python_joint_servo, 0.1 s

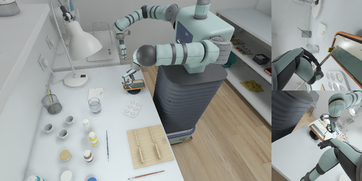R joints 40 73 -40 109 127 -74 -38, 417 -247 126, 0 0 -100, -1 100 0, 81, tips 13 -16 101, 18 94 102, 3 95 103. L joints 100 19 -108 105 98 -123 144, 433 64 98, 0 59 -81, -100 0 0, 0, tips 15 -30 90, 17 -44 91, 5 -38 54. Torso joints 229. Base. Camera 546 694 756, -17 -66 -73, -98 21 4
right.servo_j([0.691, 1.279, -0.697, 1.901, 2.216, -1.294, -0.670])
right.gripper.move(0.081)
right.move_thumb(0.013, -0.016, 0.101)
right.move_index(0.018, 0.094, 0.102)
right.move_middle(0.003, 0.095, 0.103)
left.servo_j([1.742, 0.332, -1.885, 1.824, 1.716, -2.139, 2.505])
left.gripper.move(0.000)
left.move_thumb(0.015, -0.030, 0.090)
left.move_index(0.017, -0.044, 0.091)
left.move_middle(0.005, -0.038, 0.054)
torso.move(0.229)
base.move(0.000, 0.000, 0.000)

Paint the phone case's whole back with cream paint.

right.move_index(0.018, 0.095, 0.102)
left.servo_j([1.811, 0.268, -1.944, 1.951, 1.825, -2.165, 2.707])
left.move_thumb(0.016, -0.033, 0.089)
left.move_index(0.017, -0.041, 0.088)
